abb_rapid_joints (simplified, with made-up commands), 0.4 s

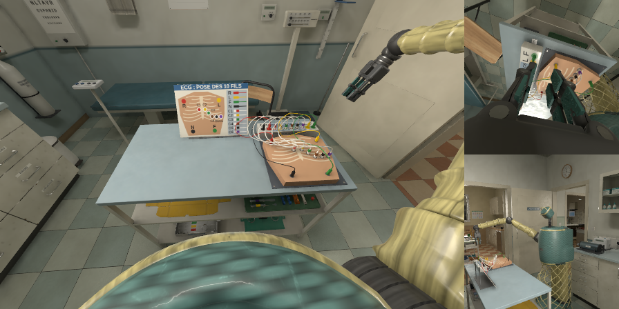R joints 137 44 2 56 -12 -83 -112, 783 -697 1091, 3 38 -92, -100 8 0, 30. Torso joints 604. Base. Head -8 47. Camera 129 -12 1452, 68 -9 -73, -14 -99 0
MoveAbsJ [137.5,44.5,1.8,56.5,-12.4,-82.8,-111.9], v10, fine, tool0;
g_MoveTo 29.8;
Set_torso [603.9];
Set_base [0.0,0.0,0.0];
Set_head [-7.9,47.0];

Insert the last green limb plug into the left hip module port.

Stop;
